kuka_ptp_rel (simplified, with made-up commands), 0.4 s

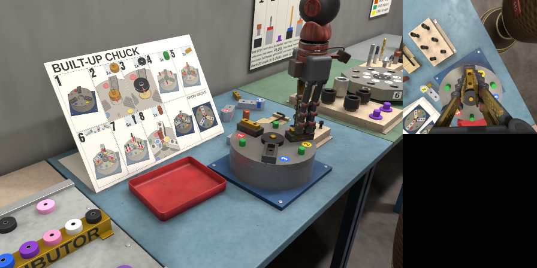R joints -21 2 39 109 0 31 -52, 432 159 125, -1 0 -100, -95 30 1, 16. Torso joints 204. Camera -93 780 507, 75 -47 -47, -53 -85 1

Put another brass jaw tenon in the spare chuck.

PTP_REL {A1 0.00, A2 -0.19, A3 0.03, A4 0.19, A5 -0.01, A6 -0.09, A7 0.00}
GRIP(30.6)
